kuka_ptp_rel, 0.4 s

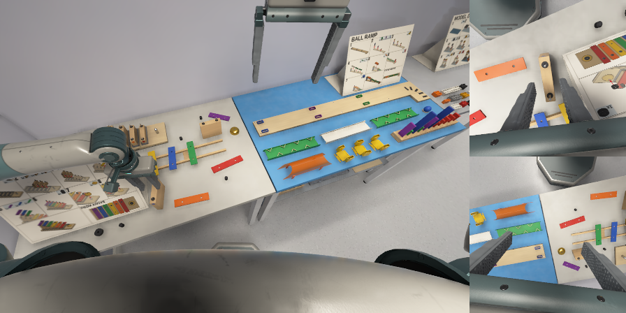R joints 112 31 -89 111 -68 95 -99, 511 -107 1268, 0 0 -100, 0 100 0, 128. L joints 53 66 -82 136 61 -83 78, 378 315 906, 0 1 -100, -13 99 1, 44. Torso joints 829. Base. Head 1 58. Camera 124 3 1539, 52 1 -85, 2 -100 0

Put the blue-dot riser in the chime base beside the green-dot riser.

L: PTP_REL {A1 -1.75, A2 -0.20, A3 -0.58, A4 -1.43, A5 -1.71, A6 2.05, A7 -0.17}
